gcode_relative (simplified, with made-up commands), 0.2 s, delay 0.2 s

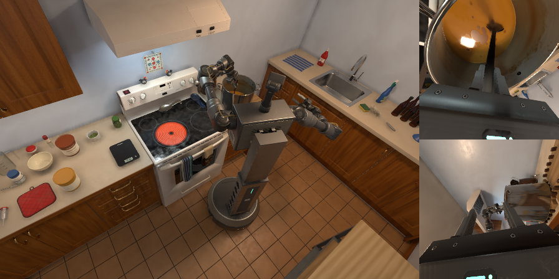R 419 -533 1174, 70 64 32, 28 16 -95, 60. L 602 -29 1211, 3 -47 -88, 60 -70 39, 21. Base. Camera -791 603 2302, 60 -20 -78, -22 -97 7

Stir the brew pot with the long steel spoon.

T2 G91 G1 X-20.5 Y3.4 Z6.6 A0.7 B4.6 C0.1 S0.0
